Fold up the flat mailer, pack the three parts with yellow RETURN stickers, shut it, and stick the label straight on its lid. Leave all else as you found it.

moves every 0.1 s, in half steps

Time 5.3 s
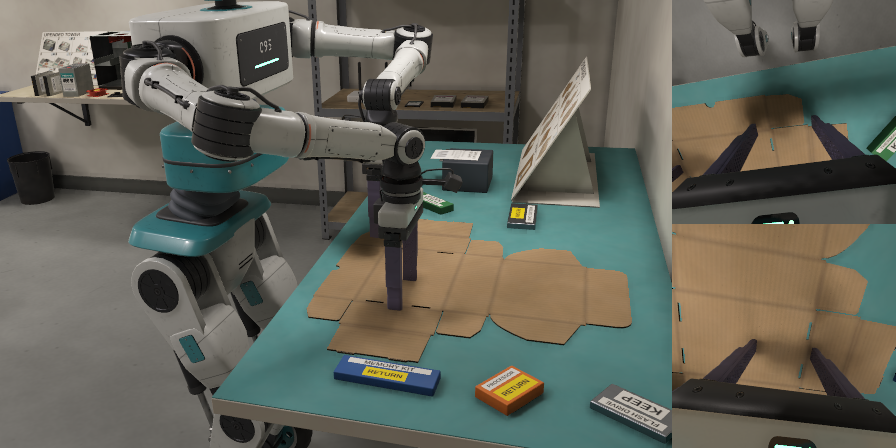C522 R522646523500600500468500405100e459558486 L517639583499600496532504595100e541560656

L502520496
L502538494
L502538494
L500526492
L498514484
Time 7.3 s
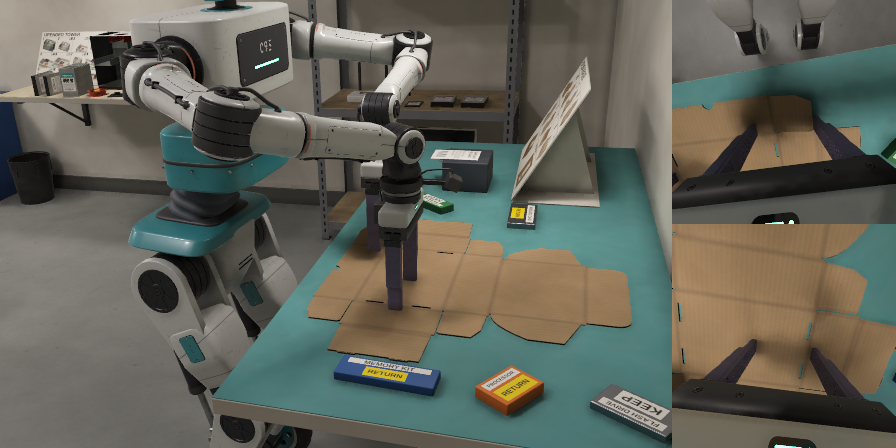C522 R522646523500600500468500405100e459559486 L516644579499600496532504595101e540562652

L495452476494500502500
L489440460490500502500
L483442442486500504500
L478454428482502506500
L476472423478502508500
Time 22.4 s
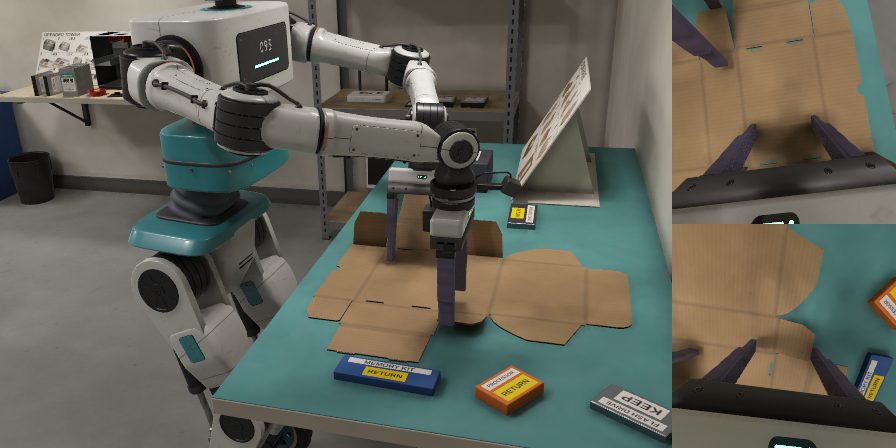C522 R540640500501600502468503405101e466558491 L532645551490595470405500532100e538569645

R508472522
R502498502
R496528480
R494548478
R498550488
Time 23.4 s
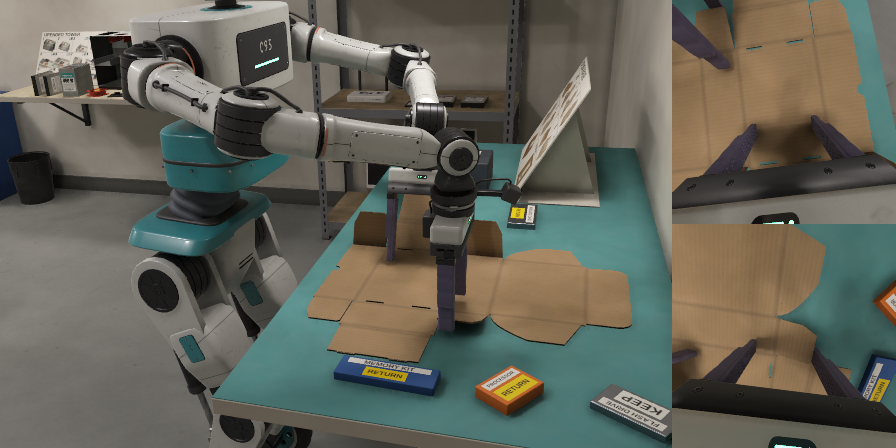C522 R540641501502600505468505406101e466560491 L532645551490595470405500532100e538569645

R515442538510500496500
R521442558514500496500
R526454571518498496500
R528472573522498494500e510494508
R526490571526500491500
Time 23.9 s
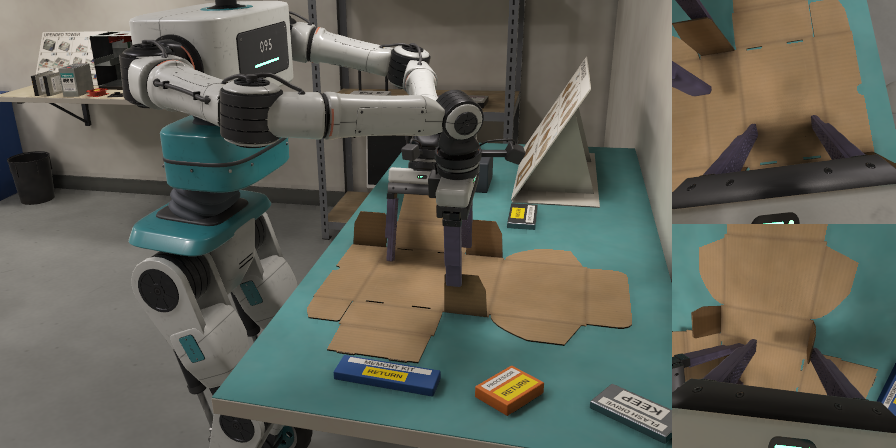C522 R546629518507598519469521407100e468556492 L532645551490595470405500532100e538569645

R523512563526500491500
R521534558524500491500
R517550542518500494500
R511556526512500496500
R506538512
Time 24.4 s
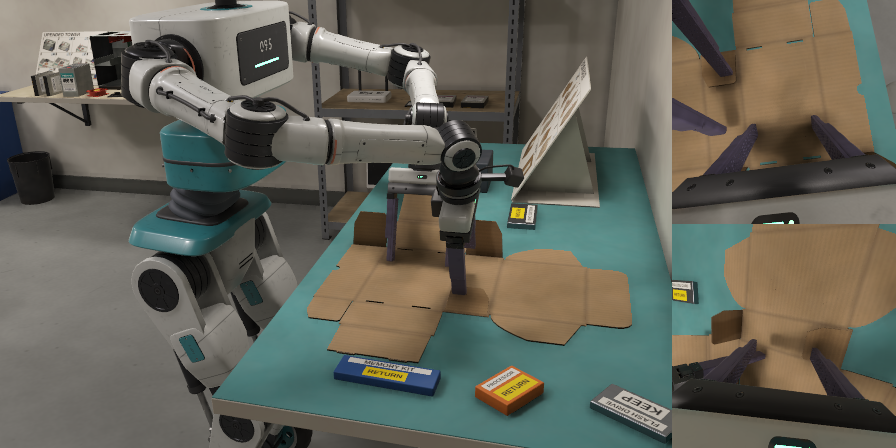C522 R549638529512593535470537412100e468564493 L532645551490595470405500532100e538569645

R502508500500500500500
R498466486490500504500
R491426468480500508500
R471420445474500511500
R448444429472500511500
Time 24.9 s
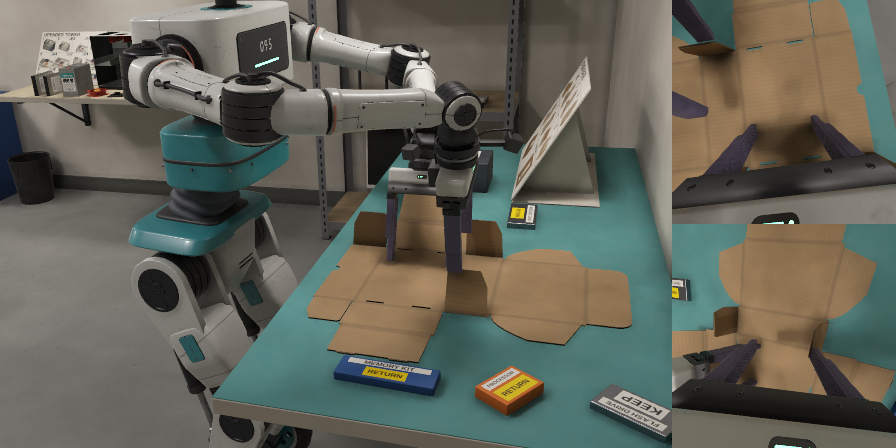C522 R546626523508597522469523408100e468556492 L532645551490595470405500532100e537569645

R434478419474500509500
R424508416480500508500
R422528418486500506500e437494459
R426538420490500504500e435502463
R428544424e429510466
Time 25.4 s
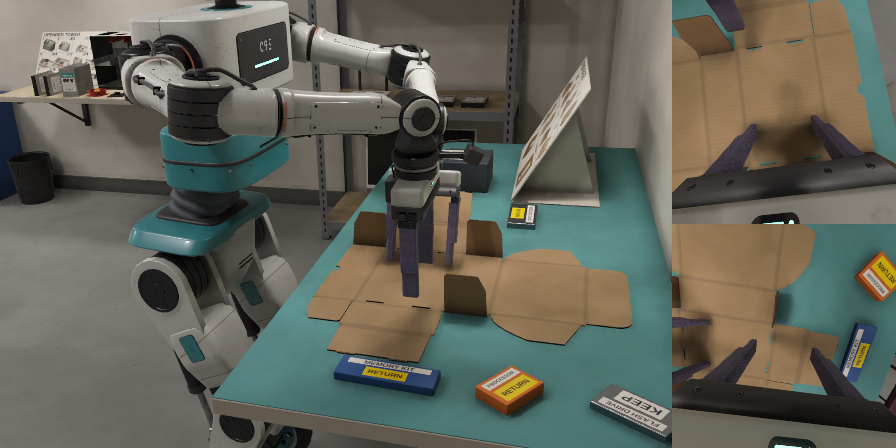C522 R524629499502600504468504405100e452552481 L532645551490595470405500532100e538569645

R430550426e431516472
R432550425e429512476
R436546429
R461530457
R490512486
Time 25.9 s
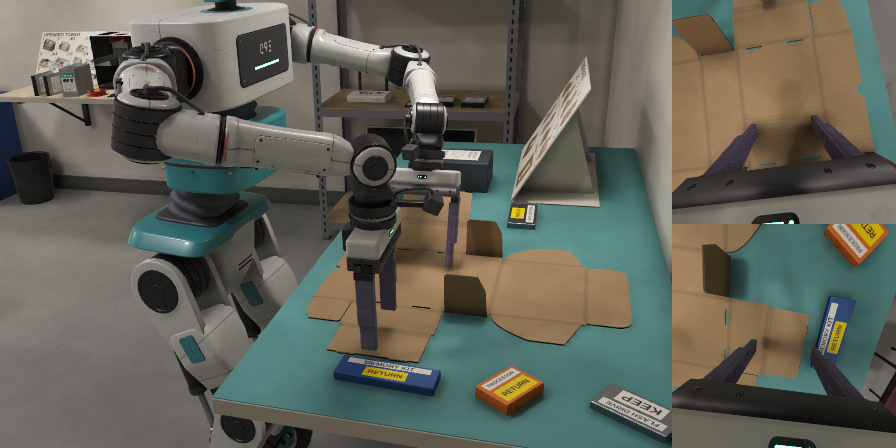C522 R509639484502600504468505405100e435555476 L532645551490595470405500532100e538569645

hold
R502502498
R502506498
R504520502
R504536504
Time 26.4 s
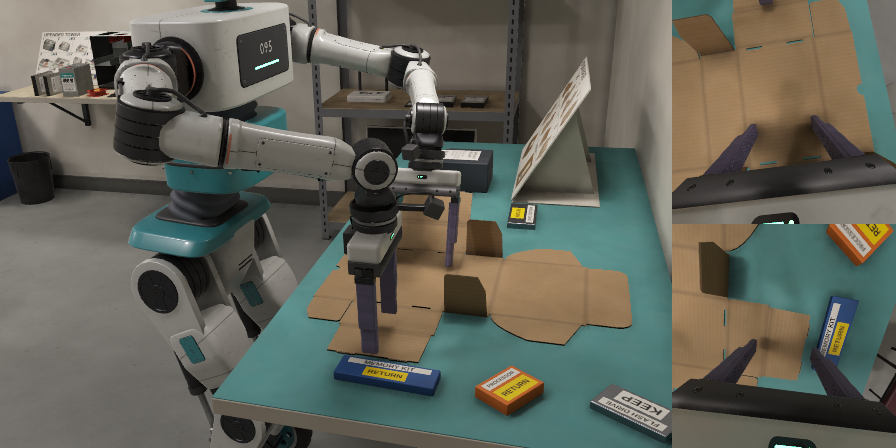C522 R509642484502600504468504405100e436555476 L532645551490595470405500532100e538569645

R502536504
R504526506
R506514514
R510506520498500502500
R508500518494500504500
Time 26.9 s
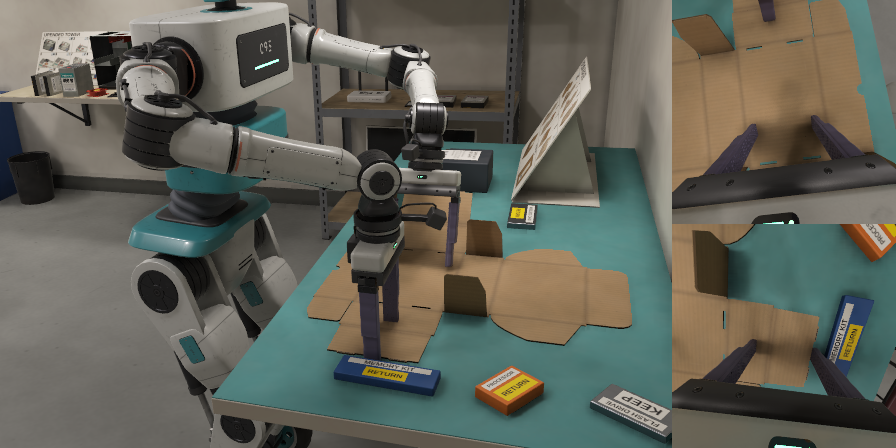C522 R510646487500600502468502405101e438557476 L532645551490595470405500532100e538569645

R506492510486500504500
R506484512484498504500
R506478514486498504500
R508476518488500504500
R510474522490500504500
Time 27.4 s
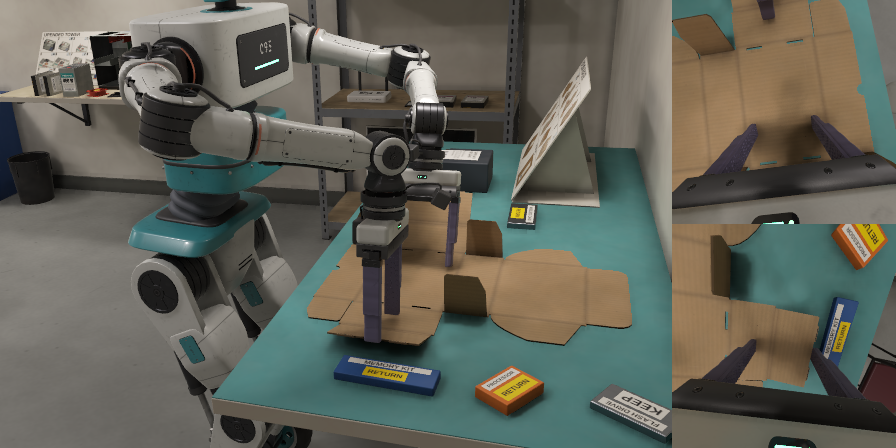C522 R511640488496599486468485407102e444555478 L532645551490595470405500532100e538569645

R511474528492498504500
R511478524
R502492498512500496500
R491510468526500491500
R489534462532500489500
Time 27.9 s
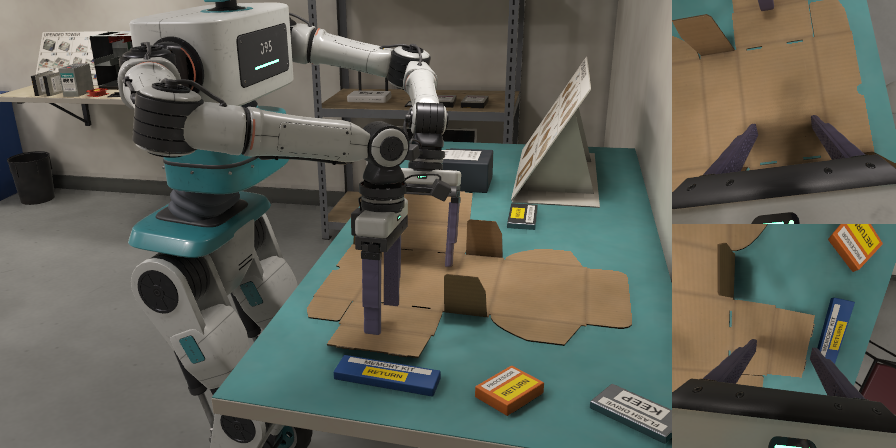C522 R510638487498600493468493406100e442554477 L532645551490595470405500532100e538569645

R493550474530500489500
R500546490
R502530500506500498500
R506514512
R508502520500500500500
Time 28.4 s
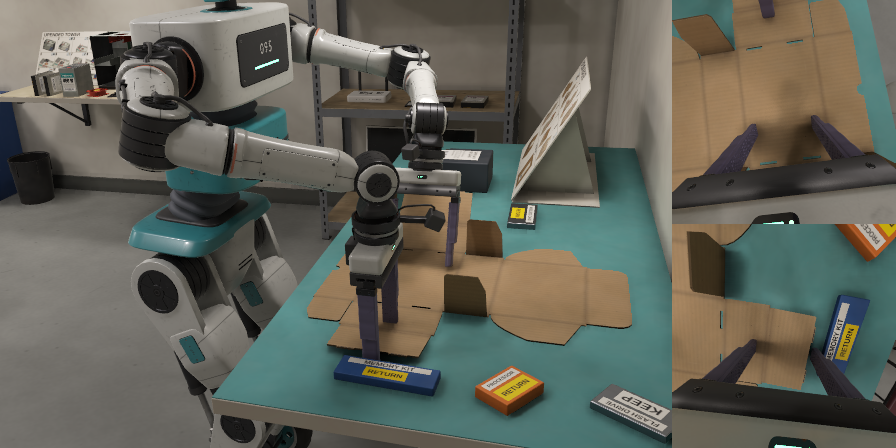C522 R510646486502600504468504405100e437558476 L532645551490595470405500532100e538569645

R508488522
R508470514
R508462516
R510458522
R513444532e506474500
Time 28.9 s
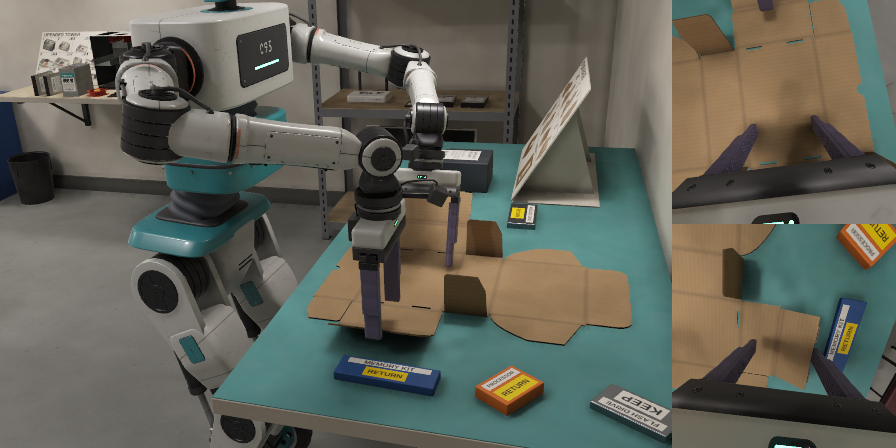C522 R511636490501600503467504406101e438555476 L532645551490595470405500532100e538569645

R517430544
R521428556
R525432565
R528440573
R530450577
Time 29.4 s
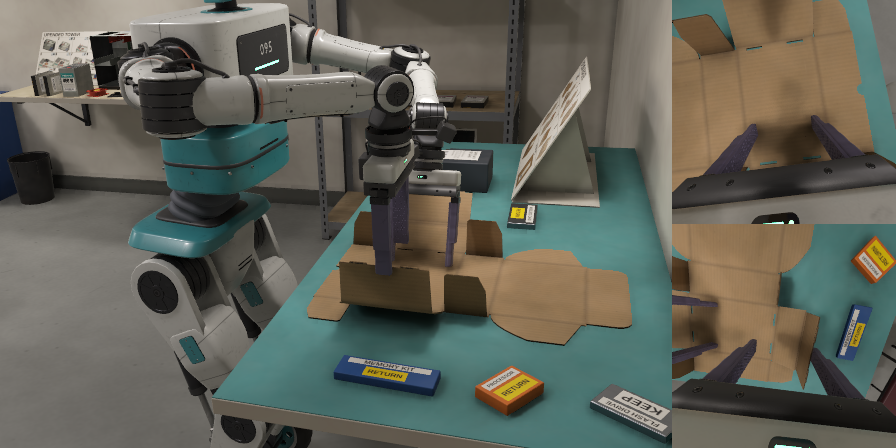C522 R517618507502600504468504405100e444548478 L532645551490595470405500532100e538569645

R532462585
R526474581
R487482534
R446488481e443492475
R421506466e419498468
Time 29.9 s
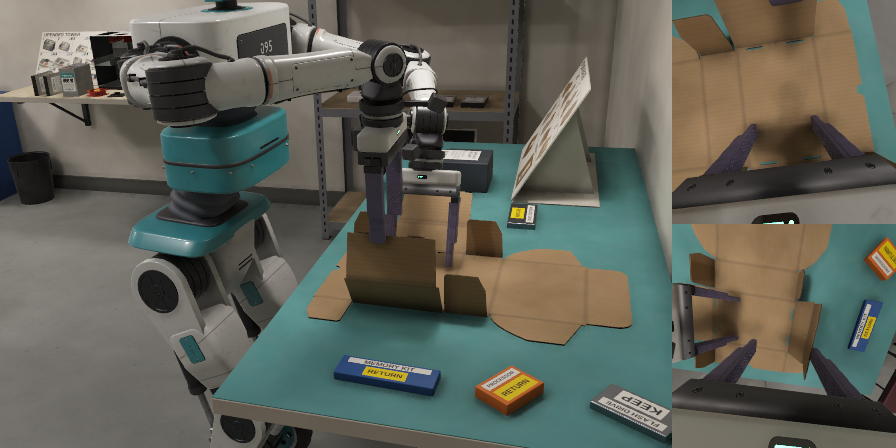C522 R513611516502600504468504405100e447545480 L532645551490595470405500532100e538569645

R415526476
R418540486
R422548490
R444564489
R472580491
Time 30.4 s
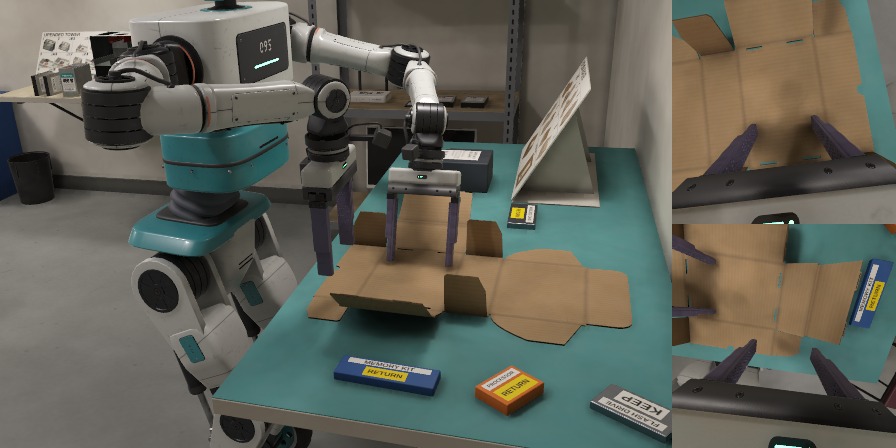C522 R493625513502600504468505405100e427550474 L532645551490595470405500532100e538569645

R496590494
R510588496
R510556498
R506518498
hold
hold
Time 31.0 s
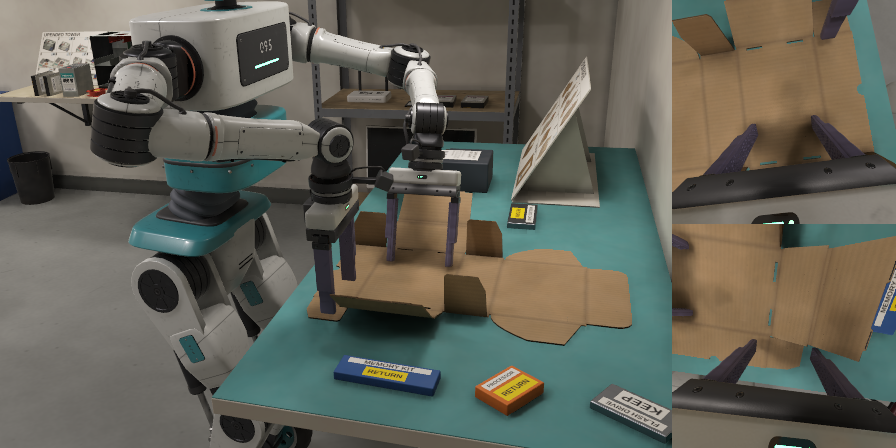C522 R494639512502600504468504405100e429555474 L532645551490595470405500532100e538569645

R504520500
R504536502e510508502
R502536504e512502502
R504526506e510504502
R506514514
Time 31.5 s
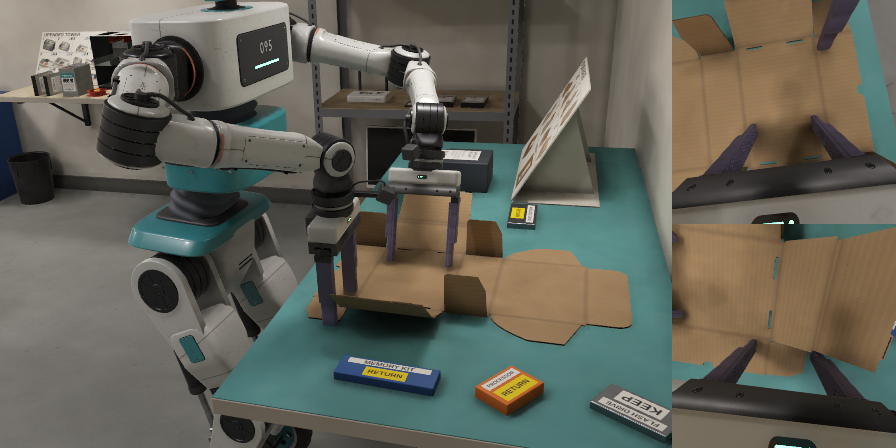C522 R494645513502600504468504405100e431557475 L532645551490595470405500532100e538569645

R508504520
R506494520
R504480512
R506470514
R506468516
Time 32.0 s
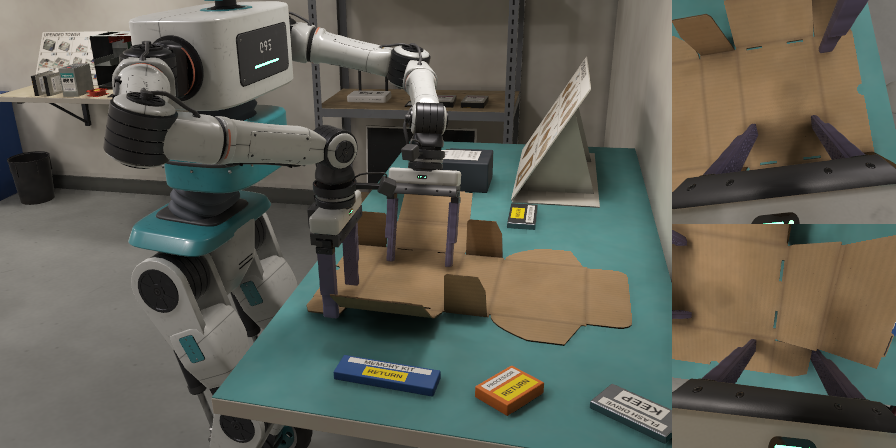C522 R495642515501600502468503405102e433556475 L532645551490595470405500532100e538569645

R508468520
R508472520
R502498500
R494528478
R493546476
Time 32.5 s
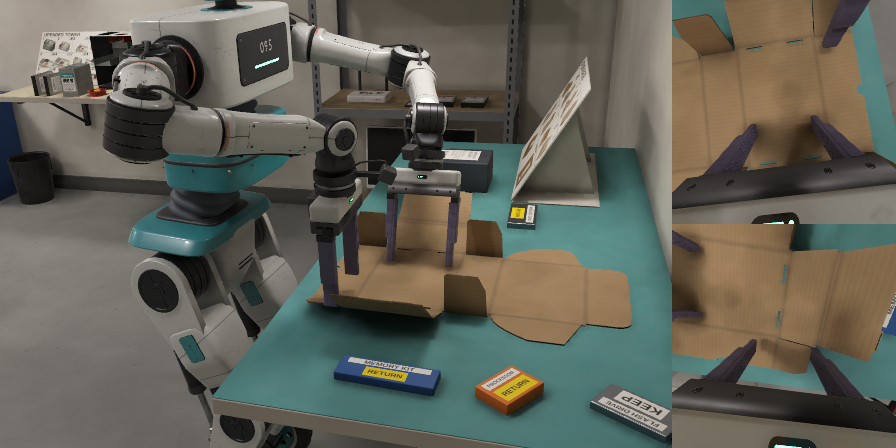C522 R496638516501600503468503405100e432555475 L532645551490595470405500532100e538569645

R498548488
R504530504
R506506514
R506488514
R506472510504500500500
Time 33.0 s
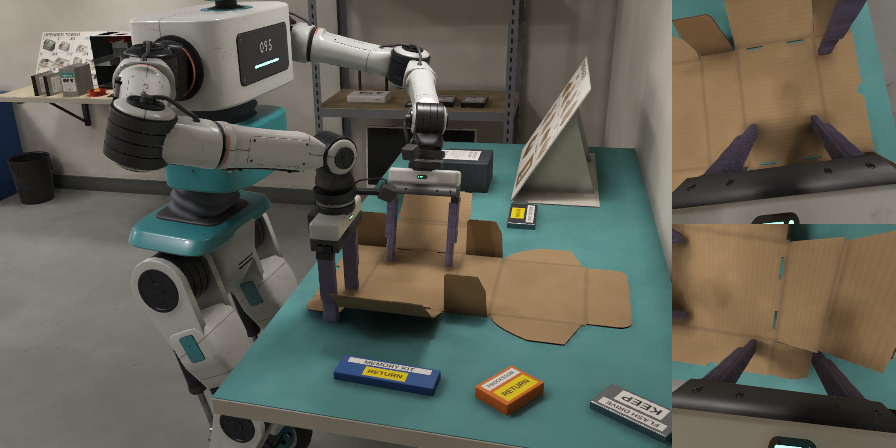C522 R495645515501600503468504405101e433557475 L532645551490595470405500532100e538569645

R510452522508500498500
R515440536510500496500
R521444556514500496500e514480502
R526454569518498494500e520484504
R528470573522500492500
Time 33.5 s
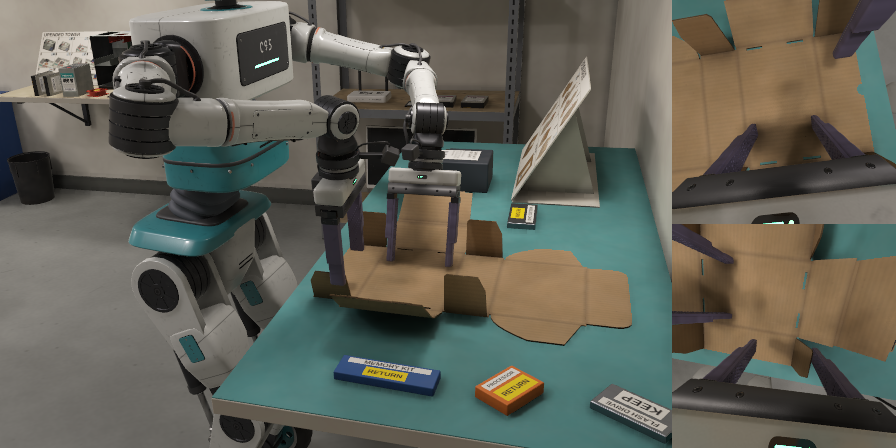C522 R499631527505599513468514406100e435553475 L532645551490595470405500532100e538569645

R526490571526500491500
R523512565526500493500
R521534558524500493500
R517550542518500494500
R511554524512500496500
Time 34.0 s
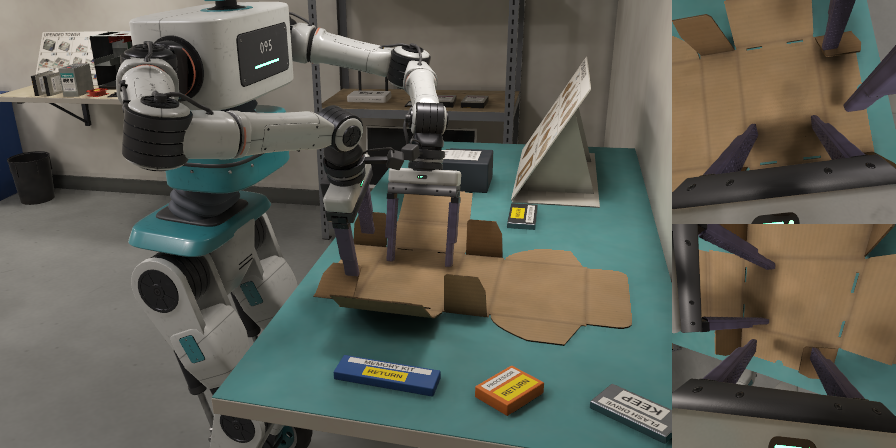C522 R505635543511594533470535411100e438559477 L532645551490595470405500532100e538569645

R506536512
R502508502500500500500
R498468488492500504500
R491430474484502506500e504458498
R485418462478520510500e500448496
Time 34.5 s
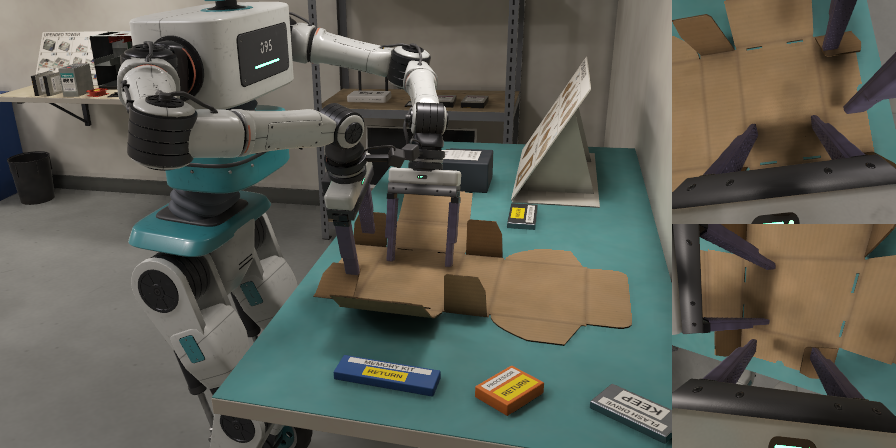C522 R504631542510595528469530410100e439556477 L532645551490595470405500532100e538569645

R483434458480542514500e498456498
R485466458486566516500e490474496
R485494456492584514500e484488496
R483508458494592514500e484494496
R483508458494596514500
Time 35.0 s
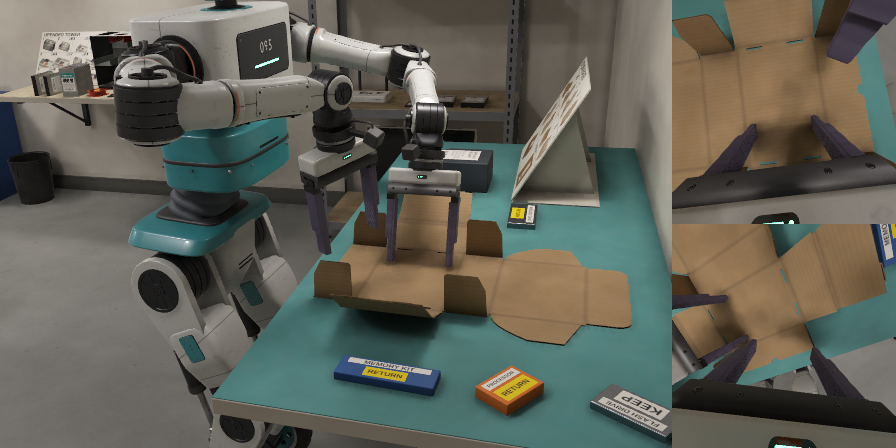C522 R499623531508599510417513445100e436549476 L532645551490595470405500532100e538569645

R481510458494596514500
R481512460494594512500
R483528464494588512500
R487546468494576512500
R496572480496546506500e508520502
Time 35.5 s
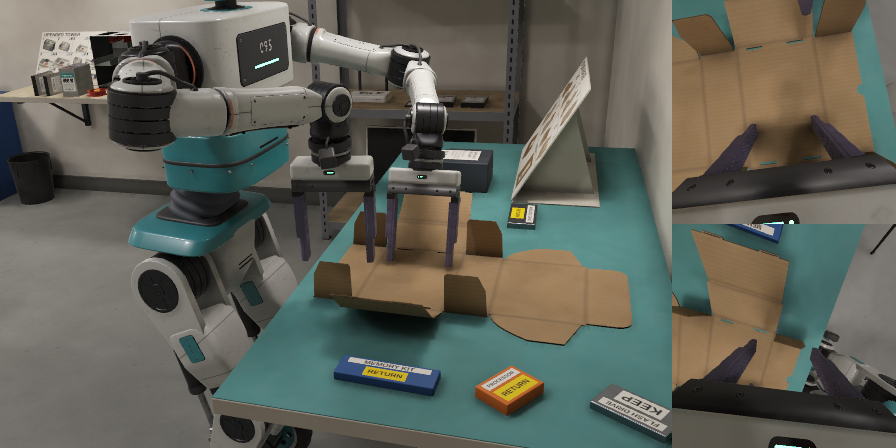C522 R494629521501600501403501525100e435551475 L532645551490595470405500532100e538569645

R502586492e512526504
R508544496500502502500e510514502
R518490494e510496502
R530456489e514482504
R542448485e518480502
